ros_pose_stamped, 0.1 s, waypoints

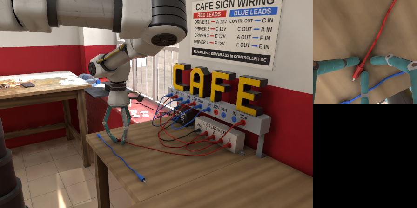R 426 -22 13, 0 0 -100, -90 -44 0, 24, tips 0 -18 199, 16 9 199, -16 9 200. Base. Camera 54 -809 433, 54 78 -30, 82 -57 0
pose: {position: {x: 0.4258, y: -0.0224, z: 0.0133}, orientation: {x: 0.849, y: -0.529, z: -0.001, w: 0.002}}
gripper: {position: 0.0240}
thumb: {thumb_x: 0.0000, thumb_y: -0.0184, thumb_z: 0.1993}
index: {index_x: 0.0159, index_y: 0.0091, index_z: 0.1992}
middle: {middle_x: -0.0161, middle_y: 0.0088, middle_z: 0.1995}
base: {forward: 0.0000, left: 0.0000, turn_left: 0.000}

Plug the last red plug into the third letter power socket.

pose: {position: {x: 0.4250, y: -0.0220, z: 0.0099}, orientation: {x: 0.848, y: -0.529, z: -0.001, w: 0.001}}
gripper: {position: 0.0243}
thumb: {thumb_x: 0.0000, thumb_y: -0.0186, thumb_z: 0.1992}
index: {index_x: 0.0165, index_y: 0.0096, index_z: 0.1992}
middle: {middle_x: -0.0161, middle_y: 0.0087, middle_z: 0.1996}
base: {forward: 0.0001, left: -0.0002, turn_left: 0.000}
